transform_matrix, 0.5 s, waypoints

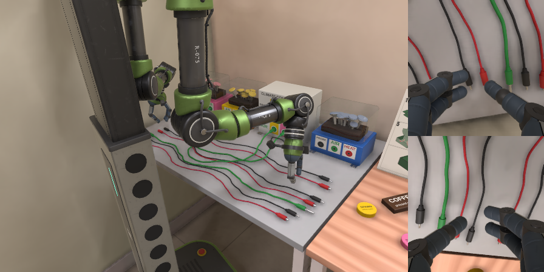R 343 -280 82, 13 3 -99, 82 56 12, 22, tips 0 -20 145, 12 19 147, -12 19 146. L 170 424 84, 6 2 -100, -99 13 -5, 21, tips 0 19 145, 12 -18 146, -12 -18 147. Base. Camera -267 -834 701, 41 77 -49, 86 -51 -10
right matrix: -0.563 0.817 0.127 0.343 0.825 0.564 0.029 -0.280 -0.048 0.122 -0.991 0.082; gripper: 0.022; thumb: 0.000 -0.020 0.145; index: 0.012 0.019 0.147; middle: -0.012 0.019 0.146
left matrix: -0.129 -0.990 0.057 0.170 -0.991 0.131 0.018 0.424 -0.025 -0.055 -0.998 0.084; gripper: 0.021; thumb: 0.000 0.019 0.145; index: 0.012 -0.018 0.146; middle: -0.012 -0.018 0.147
base: 0.000 0.000 0.000

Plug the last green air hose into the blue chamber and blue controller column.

right matrix: -0.321 0.946 0.045 0.308 0.946 0.322 -0.023 -0.339 -0.036 0.035 -0.999 0.038; thumb: 0.000 -0.021 0.146; middle: -0.012 0.018 0.146
left matrix: 0.153 -0.988 0.032 0.109 -0.988 -0.152 0.039 0.437 -0.033 -0.038 -0.999 0.040; middle: -0.012 -0.018 0.146
